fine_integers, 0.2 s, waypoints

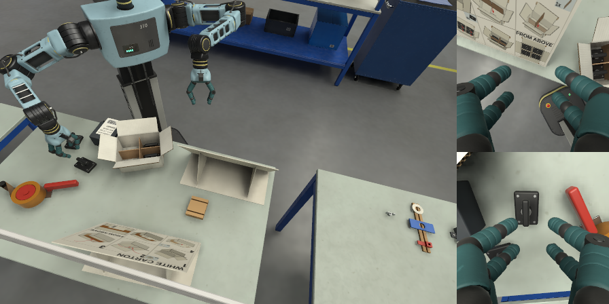R 319 -456 964, 0 1 -100, 56 -83 0, 34, tips 19 -25 131, 19 25 131, -19 25 131, -19 -25 131. L 493 107 1137, 38 -20 -91, -47 -88 0, 49, tips 19 33 131, 19 -33 131, -19 -33 131, -19 33 131. Base. Camera 1159 -267 1835, -44 37 -81, 56 83 8
31943,-45627,96360,-30016,-9123,-76,3366,1854,-2468,13072,1857,2518,13110,-1857,2512,13101,-1857,-2505,13097,49263,10659,113707,28794,-7287,6440,4941,1860,3296,13052,1857,-3264,13072,-1857,-3257,13090,-1857,3271,13087,0,0,0

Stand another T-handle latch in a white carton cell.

31114,-45068,95360,-30015,-9123,-77,3395,1854,-2467,13069,1857,2597,13103,-1857,2535,13107,-1857,-2483,13092,49301,10689,113688,28848,-7155,6445,4912,1860,3256,13027,1857,-3275,13053,-1857,-3316,13065,-1857,3330,13067,-6,-34,9
